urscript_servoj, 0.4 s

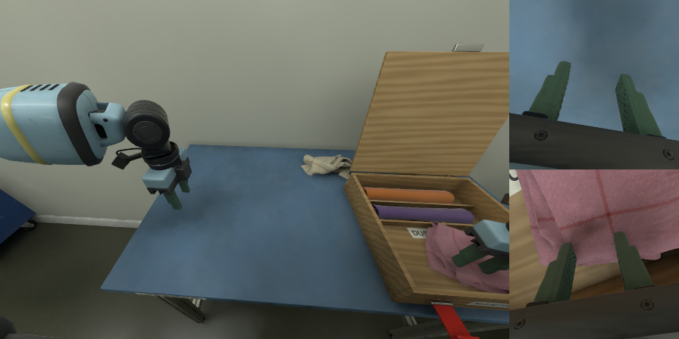R joints 125 89 -100 117 -92 87 41, 388 -464 43, -1 -1 -100, -20 -98 1, 39. L joints 142 47 -113 111 103 -79 -30, 477 226 95, 0 0 -100, 100 0 0, 46. Torso joints 381. Base. Head 5 42. Camera 207 7 450, 74 6 -67, 9 -100 0
servoj([2.1841, 1.5469, -1.7463, 2.0491, -1.6031, 1.5206, 0.7094]) # right
rq_move(165) # right
servoj([2.4725, 0.8160, -1.9762, 1.9449, 1.7908, -1.3729, -0.5151]) # left
rq_move(147) # left
set_torso([0.381])
set_base([0.000, 0.000, 0.0000])
set_head([0.0860, 0.7319])

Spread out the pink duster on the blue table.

servoj([2.1621, 1.5503, -1.7569, 2.0419, -1.6178, 1.4907, 0.6995]) # right
set_head([0.0843, 0.7316])
